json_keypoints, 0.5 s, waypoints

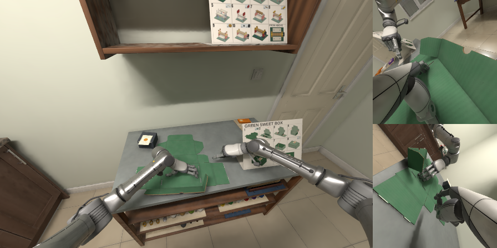R 658 -259 76, 43 12 -89, 2 99 15, 0, tips 27 86 101, 31 119 131, 5 43 70, -11 41 63. L 567 14 -5, 1 0 -100, 1 100 0, 104, tips 6 40 114, 24 -143 112, 7 -141 113, -12 -143 108. Base. Camera 140 -4 716, 81 -2 -59, -3 -100 0
{"right": {"points": [605.5, -273.9, 183.5, 657.3, -268.9, 74.9, 657.8, -249.1, 77.9], "thumb": [27.4, 85.9, 101.3], "index": [31.5, 119.0, 131.0], "middle": [5.4, 43.1, 70.5], "ring": [-11.0, 40.5, 62.9]}, "left": {"points": [565.8, 14.5, 115.1, 567.7, 75.8, -5.2, 566.7, -47.9, -4.6], "thumb": [5.7, 39.6, 114.3], "index": [24.4, -143.0, 111.8], "middle": [7.1, -140.6, 113.1], "ring": [-11.5, -143.4, 108.3]}, "base": [0.0, 0.0, 0.000]}

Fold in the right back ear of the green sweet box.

{"right": {"points": [647.7, -272.3, 118.7, 698.3, -265.8, 9.6, 698.3, -246.0, 12.6], "thumb": [27.8, 85.5, 101.6], "index": [31.4, 118.9, 131.1], "middle": [6.3, 42.9, 69.9], "ring": [-10.9, 40.6, 62.8]}, "left": {"points": [566.0, 15.0, 104.5, 565.9, 76.5, -15.6, 565.4, -47.2, -15.4], "thumb": [5.7, 35.6, 117.3], "index": [24.2, -143.4, 111.3], "middle": [5.1, -140.5, 115.0], "ring": [-11.5, -143.6, 108.0]}, "base": [-0.1, -0.1, 0.000]}
